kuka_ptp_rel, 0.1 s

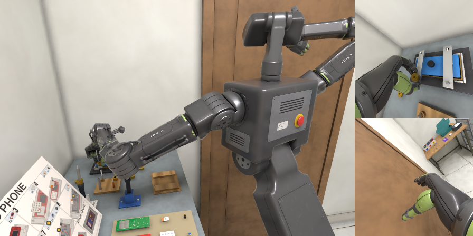R joints 34 144 30 141 -81 115 15, 215 -382 586, 82 -55 -14, -57 -80 -20, 96, tips 15 -12 123, 21 106 124, 4 106 125, -13 107 122, -28 104 102. L joints 28 61 -25 79 52 -56 19, 530 517 60, 0 1 -100, -97 -24 0, 30, tips 15 -25 124, 24 -69 125, 6 -70 125, -10 -41 58, -22 -41 53. Torso joints 432. Base. Camera -447 625 578, 83 -46 -32, -49 -87 -2

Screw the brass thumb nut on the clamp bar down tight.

L: PTP_REL {A1 1.73, A2 -2.89, A3 -0.19, A4 0.27, A5 -7.79, A6 -6.92, A7 11.33}
L: GRIP(30.8)
L: SET_thumb({thumb_x 0.0, thumb_y 0.4, thumb_z 1.0})
L: SET_little({little_x -1.1, little_y -0.5, little_z -1.5})
